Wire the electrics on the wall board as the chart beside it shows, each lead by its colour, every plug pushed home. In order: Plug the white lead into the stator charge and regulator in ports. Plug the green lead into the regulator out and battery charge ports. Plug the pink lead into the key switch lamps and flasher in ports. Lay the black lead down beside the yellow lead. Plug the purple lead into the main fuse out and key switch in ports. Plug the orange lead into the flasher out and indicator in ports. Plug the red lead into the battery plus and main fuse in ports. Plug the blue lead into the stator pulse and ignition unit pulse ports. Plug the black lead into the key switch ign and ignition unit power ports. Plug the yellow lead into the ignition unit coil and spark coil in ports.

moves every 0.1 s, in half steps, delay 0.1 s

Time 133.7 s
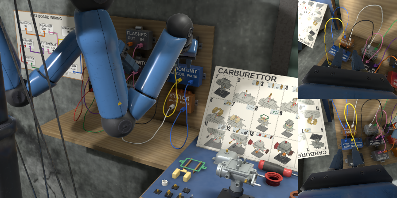C520 R531581556516567573403497523030e479606492 L487593575563571531430535562030e393604543

L497498499
hold
hold
hold
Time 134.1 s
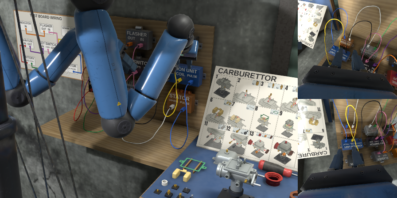C520 R531581555515567573403497523030e479606491 L486592575563572531430535562030e392604542

L500500500
R500500500
R501500502
hold
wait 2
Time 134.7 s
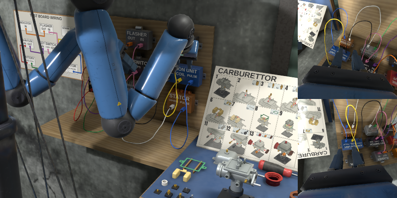C520 R531582555515567573403497523030e479606491 L486592575563572531430535562030e392604542

hold
hold
hold
hold
